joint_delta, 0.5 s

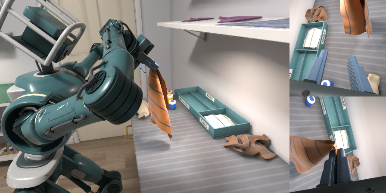R joints 118 35 -73 119 85 -81 -9, 421 -30 329, 66 37 -66, 71 0 71, 2. L joints 128 68 -97 120 118 -59 -45, 421 158 279, 41 -61 -67, -86 -2 -51, 36. Torso joints 268. Base. Camera 303 -709 498, 10 92 -39, 99 -13 -7

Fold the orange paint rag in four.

R519455488473499471522498 L380553492419667462336500 B500500500
